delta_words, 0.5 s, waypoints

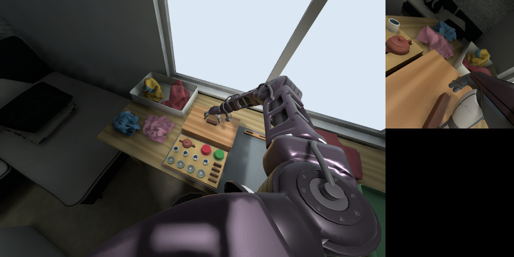R 121 647 478, 0 100 0, -91 0 41, 81, tips 13 -9 104, 20 87 105, 6 87 106, -8 34 56, -18 33 50. Base. Head -21 57. Camera 1509, 0 84 54, 100 0 0

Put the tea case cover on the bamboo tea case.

R down 21 tipaway 0t500500500i500500500m500500500r500500499l500500500 B500500500 E501500
